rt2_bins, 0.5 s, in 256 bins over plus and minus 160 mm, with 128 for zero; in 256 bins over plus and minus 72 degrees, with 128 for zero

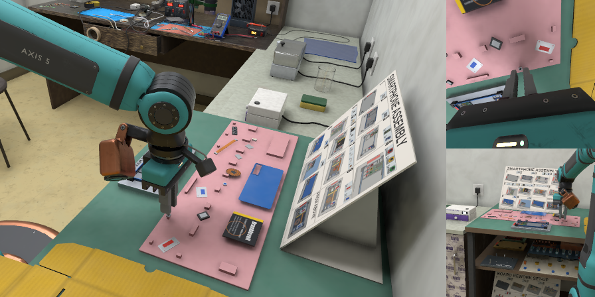R 528 145 47, 0 0 -100, -4 -100 0, 13. Camera 749 -311 523, -21 81 -55, 95 31 9

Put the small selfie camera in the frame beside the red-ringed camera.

0 128 128 114 128 128 130 225
